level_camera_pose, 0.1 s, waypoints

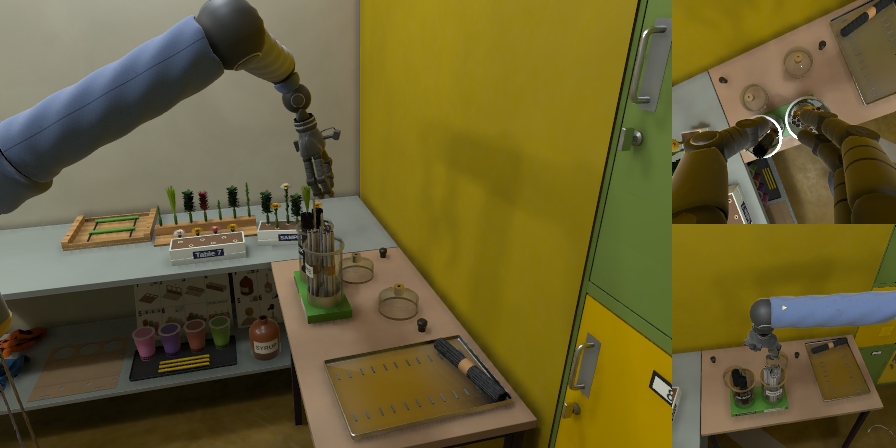R -34 461 1347, 28 96 6, -20 12 -97, 38, tips 0 -31 176, 15 29 178, -15 30 178. Base. Camera 1603, -1 39 92, 100 2 0
R491615587528596506480512403038t500500500i500500500m500500500 B500500500

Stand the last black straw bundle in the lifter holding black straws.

R499614579530595500454514412038i500499499m500500499 B500499500
